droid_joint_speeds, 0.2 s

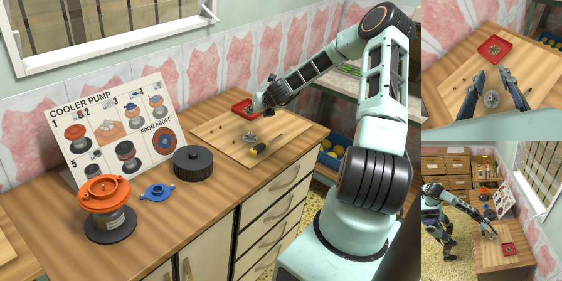R joints 67 56 40 105 39 -29 116, 585 -401 959, 59 -43 -68, -57 -82 1, 40. Torso joints 446. Base. Camera -81 547 1637, 56 -59 -59, -71 -70 3

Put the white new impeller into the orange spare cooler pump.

[0.32, -0.14, 0.28, 0.77, -0.39, -0.42, 0.35, 0.71, 0.000, 0.000, 0.000, 0.00]
